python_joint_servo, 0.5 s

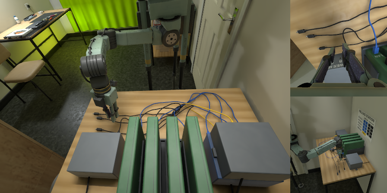R joints 81 99 -79 89 95 -95 33, 700 -328 103, 12 -5 -99, 39 92 0, 21. Torso joints 589. Camera 1054 -142 592, -67 -5 -74, 5 99 -11
arm.servo_j([1.405, 1.736, -1.381, 1.552, 1.662, -1.655, 0.570])
arm.gripper.move(0.021)
torso.move(0.589)

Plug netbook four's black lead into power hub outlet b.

arm.servo_j([1.483, 1.758, -1.393, 1.562, 1.651, -1.681, 1.001])
